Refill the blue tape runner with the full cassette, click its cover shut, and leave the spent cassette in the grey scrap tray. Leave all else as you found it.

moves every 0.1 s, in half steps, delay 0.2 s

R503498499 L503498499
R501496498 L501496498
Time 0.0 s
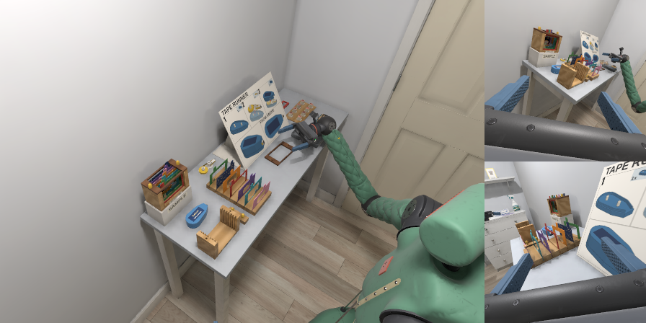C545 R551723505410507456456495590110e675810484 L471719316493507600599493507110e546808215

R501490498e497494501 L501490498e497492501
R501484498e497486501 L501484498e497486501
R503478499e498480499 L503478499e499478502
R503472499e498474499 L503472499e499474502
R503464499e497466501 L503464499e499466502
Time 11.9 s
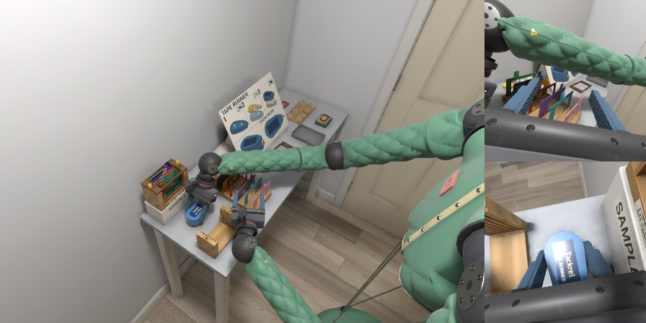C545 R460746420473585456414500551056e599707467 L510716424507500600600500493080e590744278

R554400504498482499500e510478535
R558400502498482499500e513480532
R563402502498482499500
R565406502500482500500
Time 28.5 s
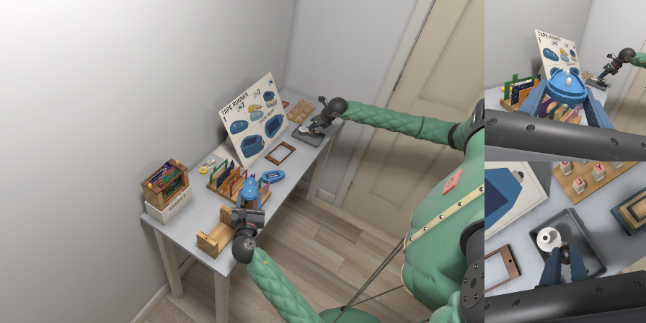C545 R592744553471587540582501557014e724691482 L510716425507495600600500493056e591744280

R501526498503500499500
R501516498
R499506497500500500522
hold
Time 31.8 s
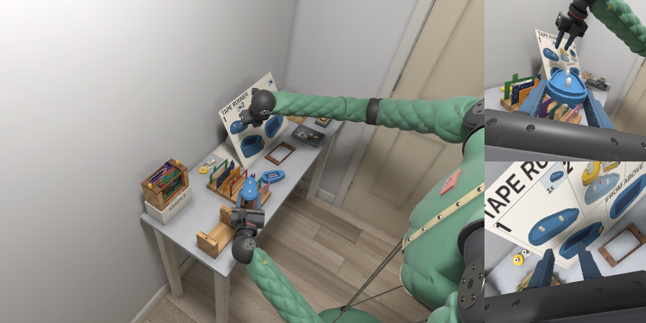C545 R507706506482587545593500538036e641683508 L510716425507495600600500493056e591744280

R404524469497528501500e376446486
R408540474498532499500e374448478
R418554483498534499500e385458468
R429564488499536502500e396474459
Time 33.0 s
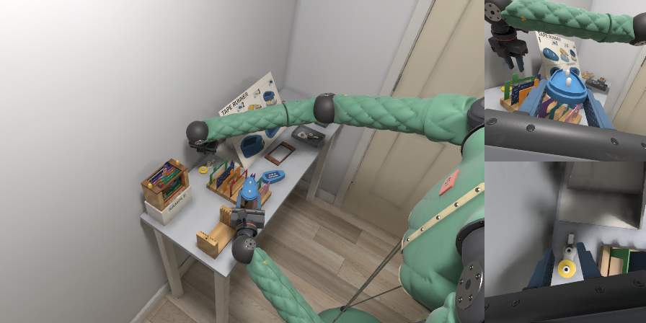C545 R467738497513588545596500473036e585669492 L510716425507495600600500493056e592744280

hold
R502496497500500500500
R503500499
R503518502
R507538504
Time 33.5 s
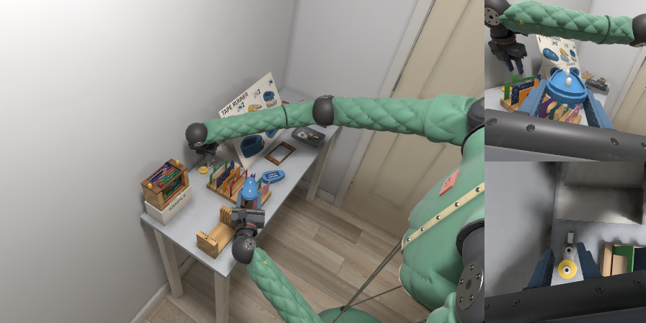C545 R467740497514588545596500471036e584670490 L510716425507495600600500493056e592744280

R506552502
R503552499
R501542498
R500530496
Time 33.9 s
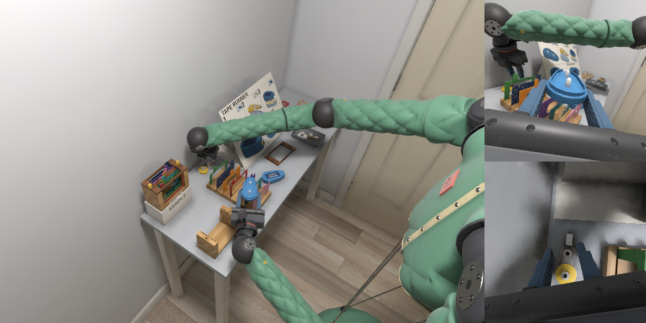C545 R468747498514588544596500470036e584673489 L510716425507495600600500493056e592744280

R500514496
hold
hold
R503496499500500500464
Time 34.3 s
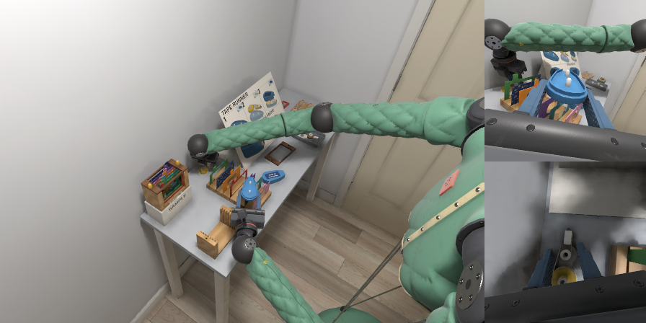C545 R468755498514589544596500470036e584676486 L510716425507495600600500493056e592744280

hold
hold
hold
hold
hold
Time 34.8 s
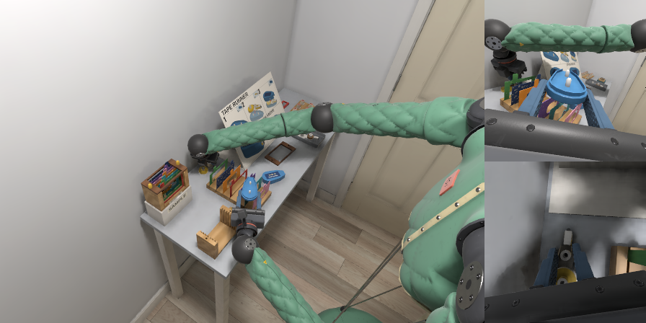C545 R468755498514589544596500470015e584676486 L510716425507495600600500493056e592744280

R501492498
R501478498
R500460496500498500500
R502438494500494500500
R503422492500492500500
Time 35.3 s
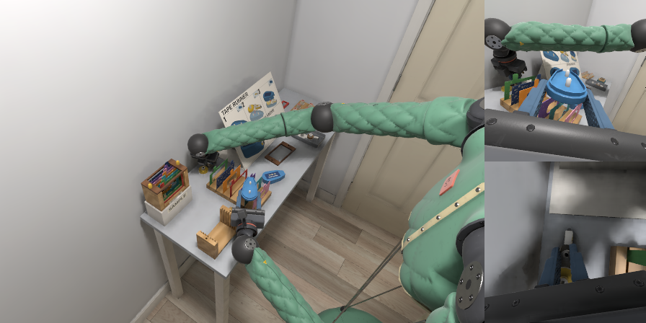C545 R468753498514588544596500471015e584675487 L510716425507495600600500493056e592744280

R501402487500490500500
R501392479500488500500
R503390469500484500500e497448527
R508390462500484500500e492434531
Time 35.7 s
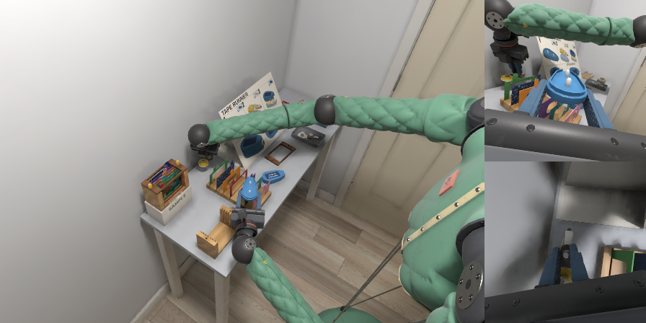C545 R468738497511589545597500476015e586670493 L510716425507495600600500493056e592744280

R511396450500482500500e494444524
R515404440498480499500
R521414428498480499500e495456516
R525420421501480498500e494446517
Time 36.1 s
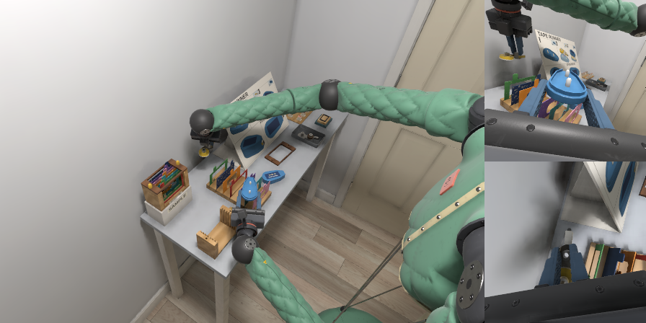C545 R470716490505588546599501488015e588658500 L510716425507495600600500493056e592744280

R535434413501480498500e492458512
R542448406498482499500e493462510
R549462403498482499500e495464508
R556472403500482500500e492454509
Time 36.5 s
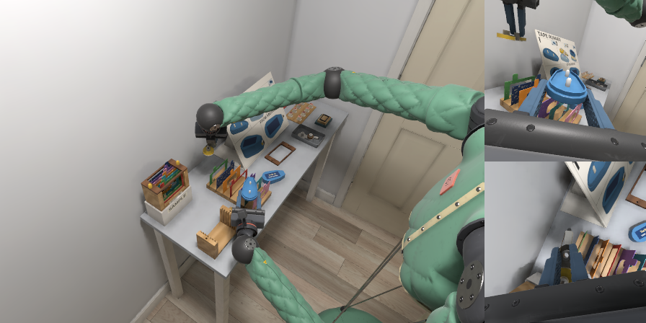C545 R475700474498588547600501503015e589648505 L510716425507495600600500493056e592744280

R564488405500484500500e495460508
R569500411499488497500e494482501
R576510416499490497500e494480501
R575516425498492499500e498482503
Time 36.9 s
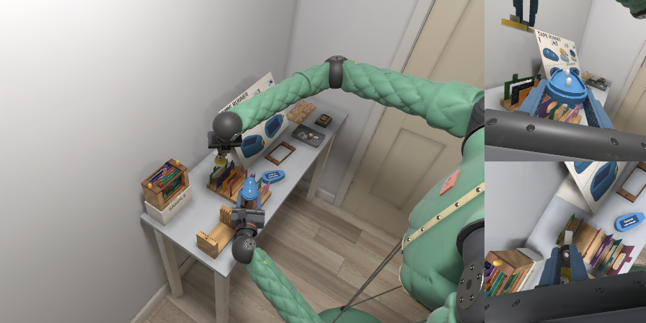C545 R486694455491588546599501516015e589639508 L510716425507495600600500493056e592744280

R572520437498494499500
R565522447e500502500
R553520463e494482501
R538514474500498500500e496482502
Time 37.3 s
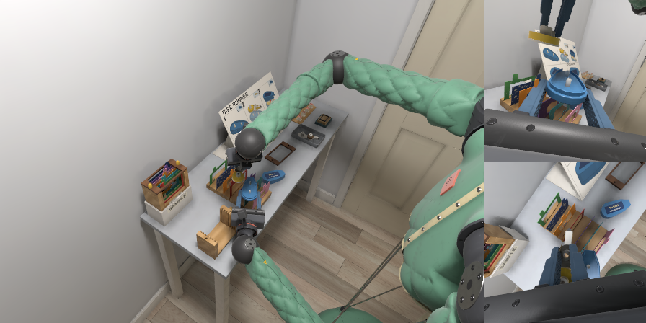C545 R502697439489588545597501523015e590636509 L510716425507495600600500493056e592744280

R523508484
hold
hold
R501498498
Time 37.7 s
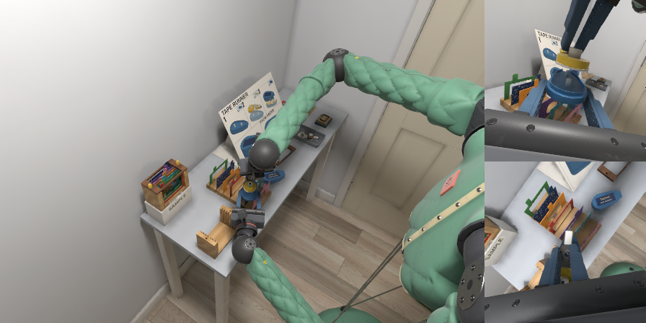C545 R510701434488589545597501524015e590634509 L510716425507495600600500493056e592744280

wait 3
R502498497
hold
hold
R502496497
hold
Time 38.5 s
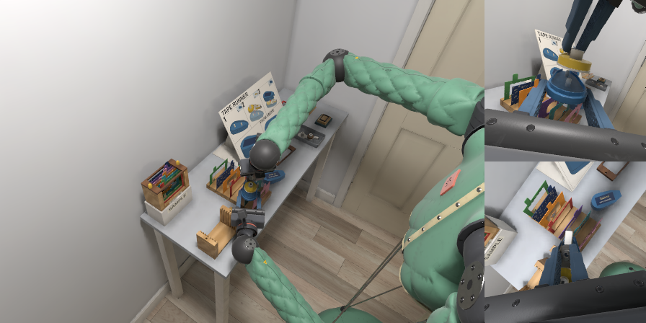C545 R511701434488589545597501524015e590634509 L510716425507495600600500493056e592744280

R501502498
R499510497
R499514497501498498500
R499514497
R501514498
R502514497
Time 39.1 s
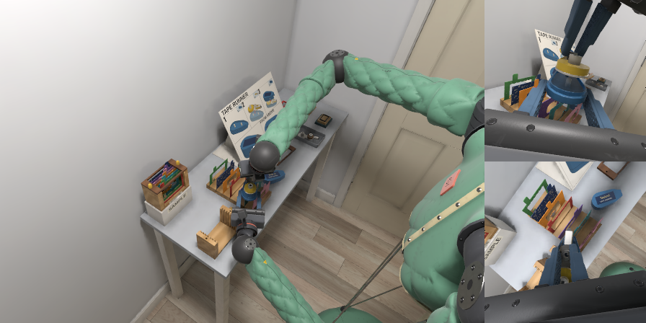C545 R510704434488589545597500524015e590635509 L510716425507495600600500493056e592744280

R502512497
R502512497
R502508497
hold
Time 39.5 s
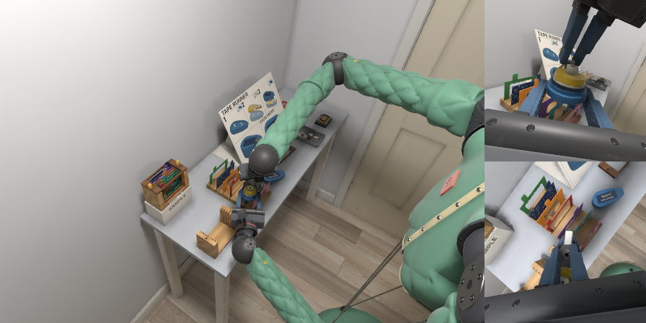C545 R510707434489588545597500525015e590637509 L510716425507495600600500493056e592744280

R500498496500500500500
hold
hold
R502496497500500500521 L501496498
hold
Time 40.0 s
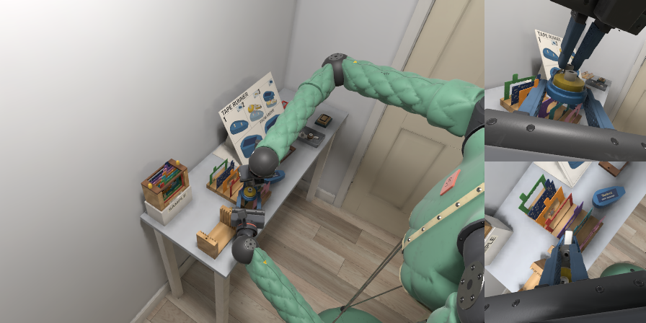C545 R510709434488588545597500525015e590638508 L510716425507495600600500493056e592744280

hold
hold
hold
hold
R501488498
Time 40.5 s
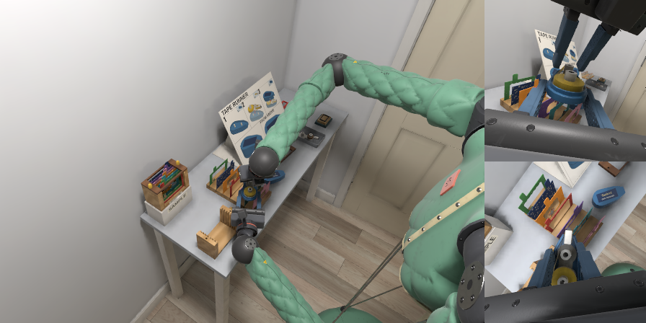C545 R511708434488588545597500525036e590638508 L510716425507495600600500493056e592744280

R501474498
R500466500500494500500
R499466502502482501500
R501470506502472501500e513468513
R503472514502468501500
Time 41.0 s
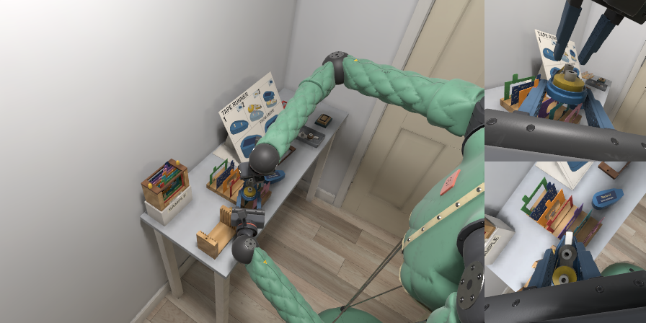C545 R510704434487588545596500528036e591635510 L510716425507495600600500493056e592744280

R505470522502464501500
R508474529503462499500
R512476534502462501533
R512482536500462500500
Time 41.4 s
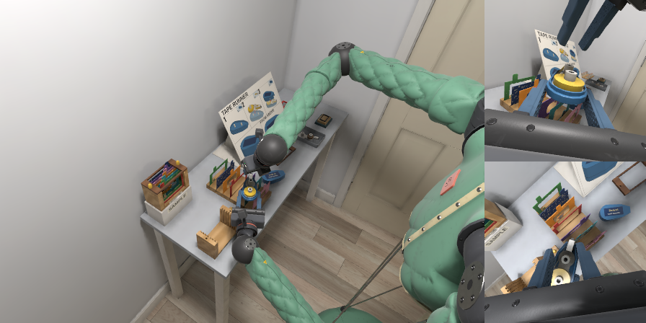C545 R511699437477588542588500547036e596629514 L510716425507495600600500493056e592744280

R514488540500462500500e573472535
R514494540502462501500
R517502540502462501500
R519510544502462501500
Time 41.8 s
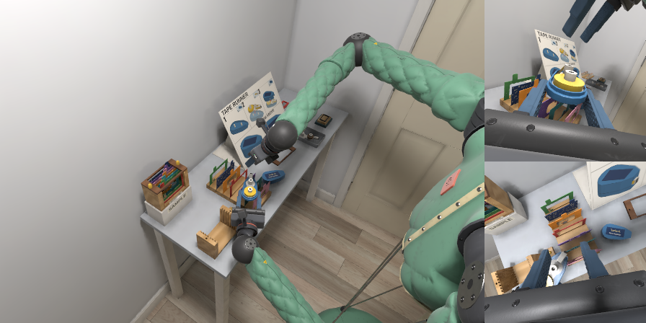C545 R513695445466588534571500570059e610623521 L510716425507495600600500493056e592744280

R521518545501462503500
R524528544501462503500e584494521
R527534543499462502500
R528542542500462500500
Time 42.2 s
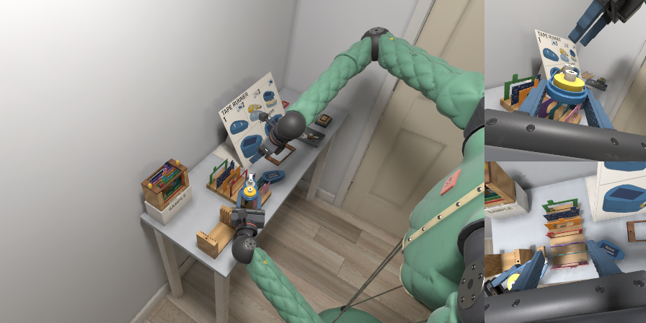C545 R517698455457587525549500587069e628621527 L510716425507495600600500493056e591744280

R531552541502462501500
R531562541501462503500
R532572539499462502500e557508504
R533578538499462502500e542504501
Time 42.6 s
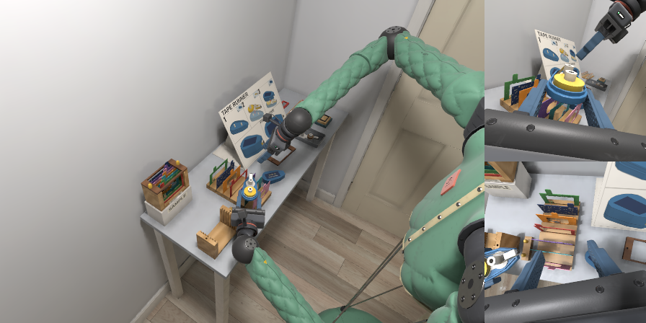C545 R522708465451586512523500597069e645621530 L510716425507495600600500493056e591744280

R534586536501462503500e533508500
R534588532501464503500e522510500
R531582525499466502500e506508499
R526570519500470500500e493502500
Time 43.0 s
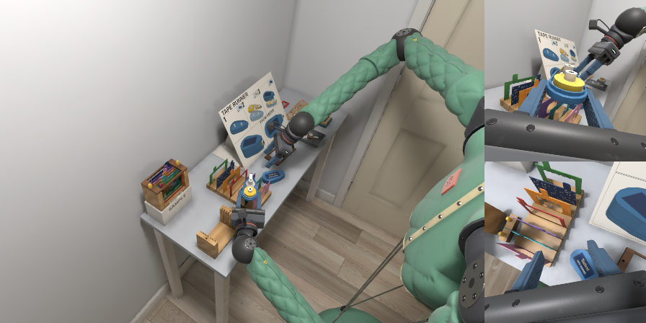C545 R529725474448586497495500600069e656622530 L510716425507495600600500493056e591744280

R518550509500474500500
R511526502500480500500
R506510499500488500500
hold
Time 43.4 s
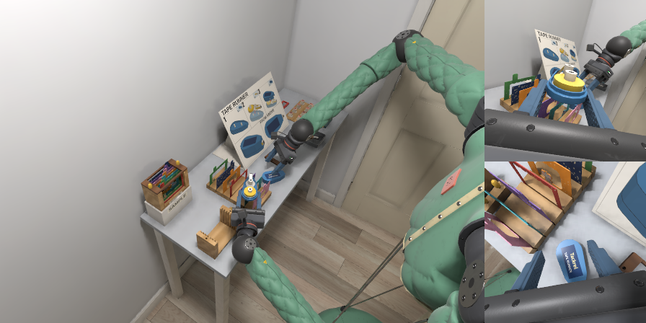C545 R534740478450585485472500596069e657623530 L510716425507495600600500493056e591744280

hold
hold
R500520496502500501500
R499542494502498501500
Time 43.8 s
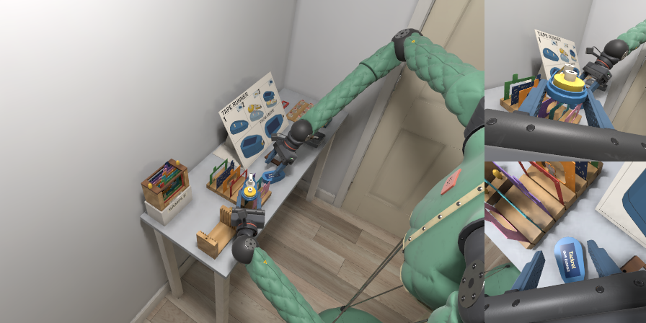C545 R535742478451585483467500594069e656622530 L510716425507495600600500493056e591744280

R499554494e467528495
R498554499e466528494
R501546498e474526495
R502532497
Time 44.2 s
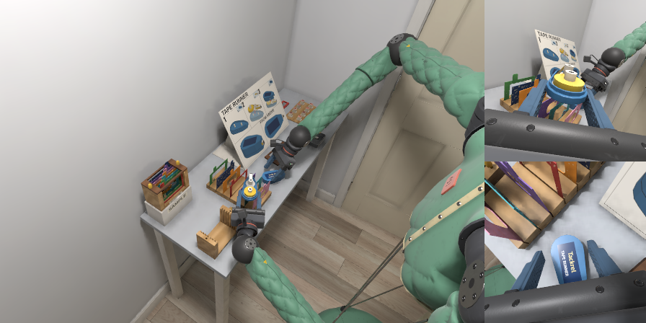C545 R534751478451585483466500594069e653626530 L510716425507495600600500493056e591744280

R502512497
hold
hold
R501498498500500500460
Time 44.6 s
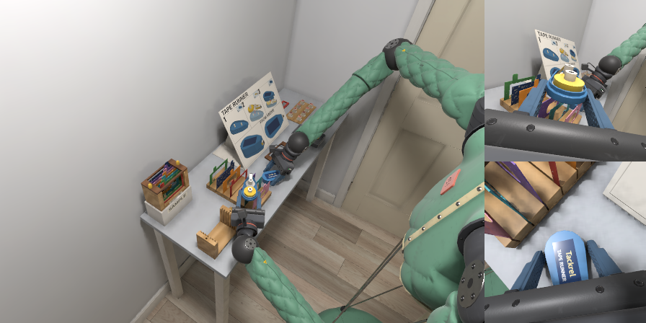C545 R535757478450585483466500594069e651631529 L510716425507495600600500493056e591744280

R499498497500500500460
R499496497500500500460
R502496497500500500460
R502496497500500500490
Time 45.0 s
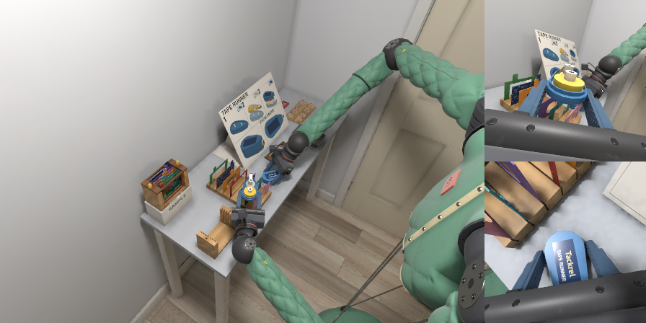C545 R534757478450585482466500594057e651631529 L510716425507495600600500493056e591744280

R502496497500500500490
R499494497500500500490
R500480496500498500500
R500462496502494501500
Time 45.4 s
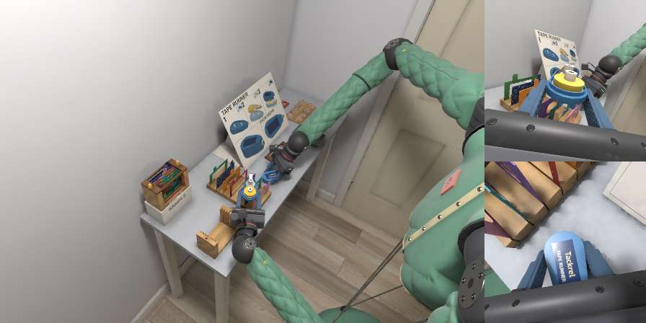C545 R535757478451585482466500594056e651631529 L510716425507495600600500493056e591744280

R503442492501488498500e500464504
R503426485502480497500e507464504
R500412474503474495500e507462504
R497402465503470495500
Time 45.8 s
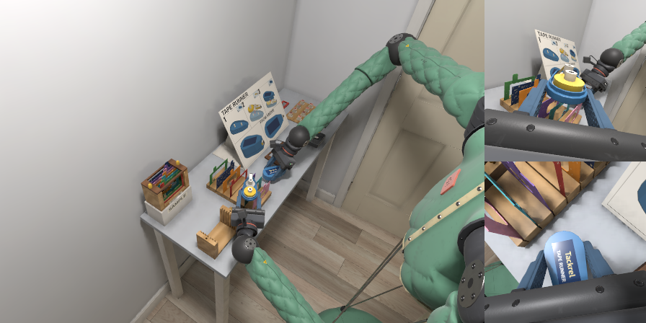C545 R535748478452585480461500592056e653626530 L510716425507495600600500493056e591744280

R492396457502468494500
R490398449502466494500
R489400440504464493500e468454501
R486404436506464494500e458456502
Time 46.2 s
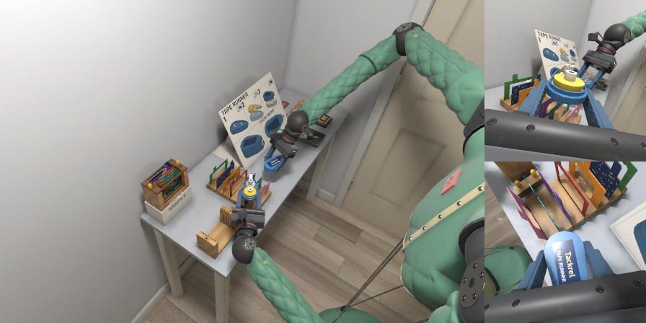C545 R534728471460587472442499581056e654617531 L510716425507495600600500493056e591744280

R482412431505466496500e448462495
R478418424505464496500e433464493
R474426419506462494500e423470491
R470434414506462494500e412472486
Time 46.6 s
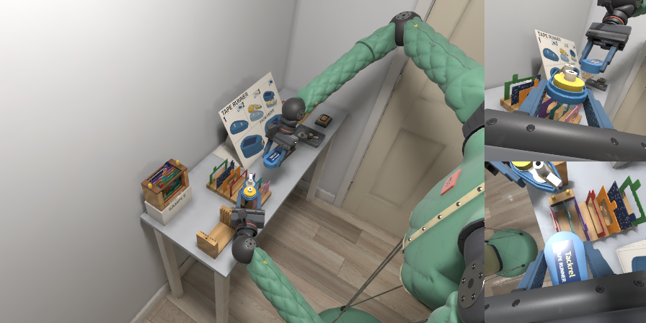C545 R530709457471590467423499564056e648607531 L510716425507495600600500493056e591744280

R464452412505464496500e400476481 Le498500511
R458462411507462497500e390480474
R455480411507462497500e381490466
R454502413506464499500e382502462 Le493498507
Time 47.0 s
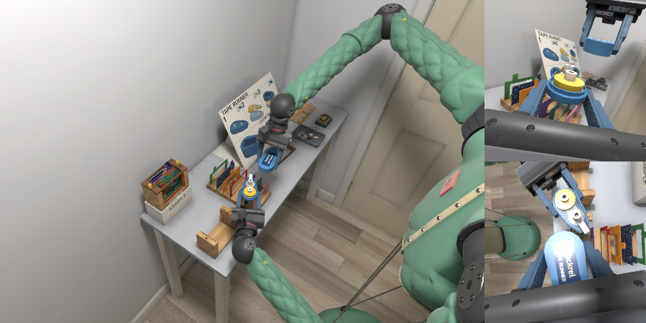C545 R523697440484592464408499540056e630600528 L510716425507495600600500493056e591745280

R457516427504470500500
R464526441504476500500
R474528459503480499500
R481522474503484499500
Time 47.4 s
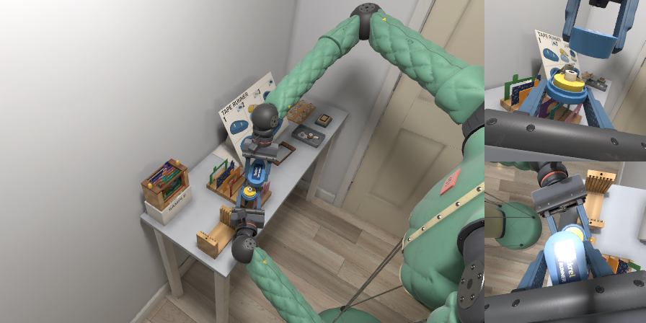C545 R514699424494594465401499516056e607598520 L510716425507495600600500493056e592744280

R491512487
R499502494502498501500
hold
hold
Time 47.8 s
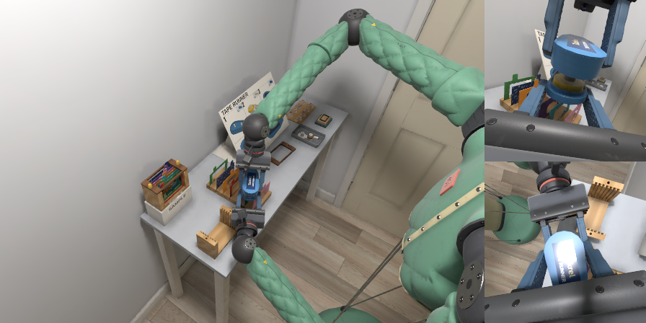C545 R510703419497594466400500507056e597602516 L510716425507495600600500493056e592744280

R498510499
R498522499500498500500
R498526499
R499518497
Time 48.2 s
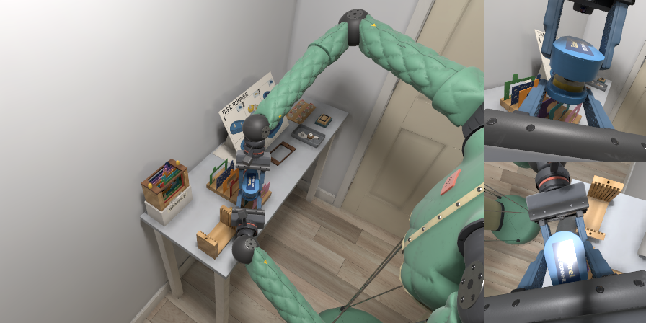C545 R510705419497594466400499507056e597602516 L510716425507495600600500493056e592744280

R501512498e491504496
R502506501e493504496 Le493500507
R502500504500500500500
R504502505496500500500
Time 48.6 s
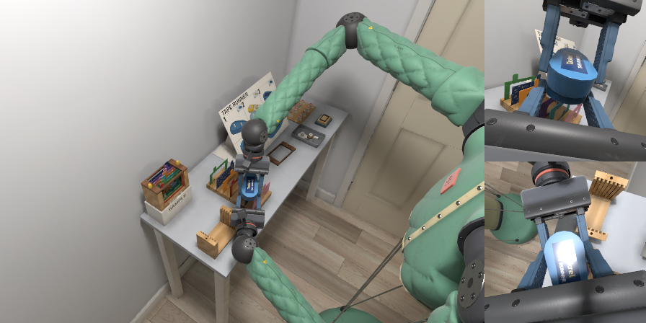C545 R510709420497594466400499506056e596605516 L510715425507495600600500493056e592743280

R500496507492500502500
R503502507487500501500
R501502506486500500500
R501504503486500500500
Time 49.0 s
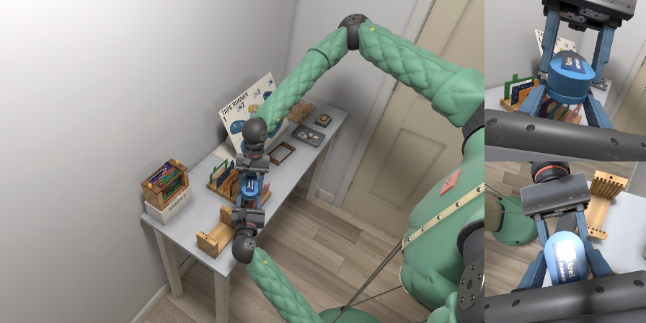C545 R510710421497592462400499506056e598606517 L510716425507495600600500493056e592744280

R500504500487500501500
R501504498489502502500
R502506497490502501500
R502508497493500500500
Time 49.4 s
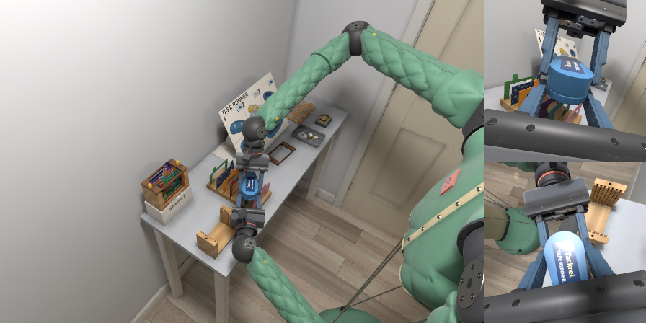C545 R510711422496587450400500507056e605614520 L510716425507495600600500493056e592744280

R502512497
R503516495
R503520495501500498500
R505522496
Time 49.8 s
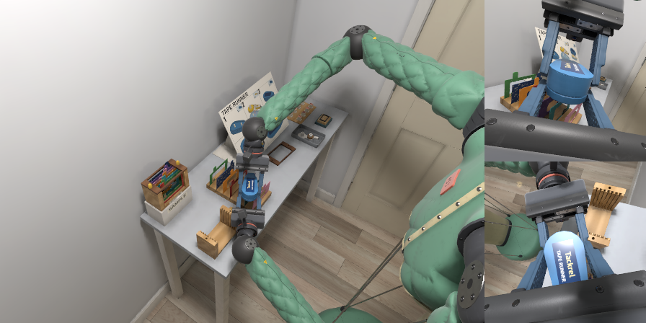C545 R510712422496585447400500507056e606617520 L510717425507496600600500493056e592744280

R505522496
R507522497501500498500
R505520496
R505518496
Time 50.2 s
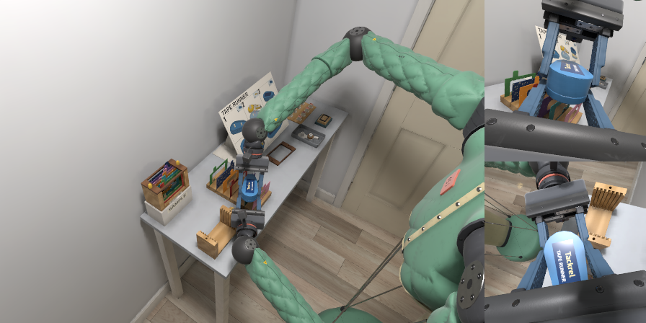C545 R510713421496584446400500507056e606618520 L510718425507497600600499493056e592744280

R503508495506500499500
R502498497507500500500
R502490497e483484494
R500486496506500499500e484482495
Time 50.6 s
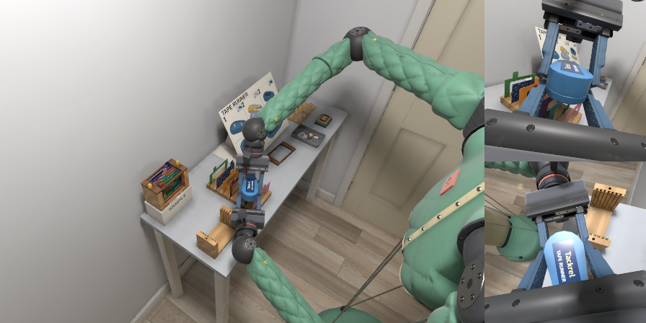C545 R510712422496584446400499507056e607618520 L510717425507496600600500493056e592744280

R500488496e489496495
Re491500496
R501496498
hold
